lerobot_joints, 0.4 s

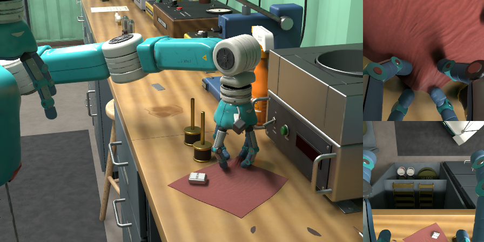R joints 136 39 -83 67 127 -107 -28, 455 -65 1086, 0 0 -100, 0 100 0, 126, tips 0 -73 123, 72 0 123, 0 72 123, -72 0 123. L joints 107 35 -81 25 -80 99 -93, 659 281 893, 0 0 -100, -26 -96 0, 41, tips 0 30 123, 27 0 123, 0 -25 123, -20 0 123. Torso joints 249. Camera 1034 -528 1345, -48 79 -38, 85 52 -1
{"right_j1.pos": 135.9, "right_j2.pos": 38.7, "right_j3.pos": -83.1, "right_j4.pos": 66.6, "right_j5.pos": 127.4, "right_j6.pos": -106.7, "right_j7.pos": -28.5, "right_grip.pos": 100, "right_thumb_x.pos": 0.0, "right_thumb_y.pos": -72.5, "right_thumb_z.pos": 123.2, "right_index_x.pos": 72.4, "right_index_y.pos": 0.0, "right_index_z.pos": 123.3, "right_middle_x.pos": 0.0, "right_middle_y.pos": 72.4, "right_middle_z.pos": 123.3, "right_ring_x.pos": -72.4, "right_ring_y.pos": 0.0, "right_ring_z.pos": 123.3, "left_j1.pos": 106.7, "left_j2.pos": 35.3, "left_j3.pos": -81.3, "left_j4.pos": 24.7, "left_j5.pos": -79.8, "left_j6.pos": 99.1, "left_j7.pos": -93.1, "left_grip.pos": 33, "left_thumb_x.pos": 0.0, "left_thumb_y.pos": 29.7, "left_thumb_z.pos": 123.0, "left_index_x.pos": 26.5, "left_index_y.pos": 0.0, "left_index_z.pos": 123.2, "left_middle_x.pos": 0.0, "left_middle_y.pos": -25.0, "left_middle_z.pos": 123.0, "left_ring_x.pos": -19.9, "left_ring_y.pos": 0.0, "left_ring_z.pos": 122.7, "t1.pos": 249.5}

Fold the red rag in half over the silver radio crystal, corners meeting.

{"right_j1.pos": 135.9, "right_j2.pos": 38.6, "right_j3.pos": -83.1, "right_j4.pos": 66.4, "right_j5.pos": 127.3, "right_j6.pos": -106.7, "right_j7.pos": -28.5, "right_grip.pos": 100, "right_thumb_x.pos": 0.0, "right_thumb_y.pos": -72.5, "right_thumb_z.pos": 123.2, "right_index_x.pos": 72.3, "right_index_y.pos": 0.0, "right_index_z.pos": 123.3, "right_middle_x.pos": 0.0, "right_middle_y.pos": 72.3, "right_middle_z.pos": 123.3, "right_ring_x.pos": -72.3, "right_ring_y.pos": 0.0, "right_ring_z.pos": 123.3, "left_j1.pos": 106.5, "left_j2.pos": 34.8, "left_j3.pos": -81.5, "left_j4.pos": 24.0, "left_j5.pos": -79.9, "left_j6.pos": 99.4, "left_j7.pos": -93.5, "left_grip.pos": 33, "left_thumb_x.pos": 0.0, "left_thumb_y.pos": 30.2, "left_thumb_z.pos": 123.5, "left_index_x.pos": 21.3, "left_index_y.pos": 0.0, "left_index_z.pos": 123.3, "left_middle_x.pos": 0.0, "left_middle_y.pos": -25.1, "left_middle_z.pos": 122.9, "left_ring_x.pos": -20.2, "left_ring_y.pos": 0.0, "left_ring_z.pos": 122.8, "t1.pos": 249.3}
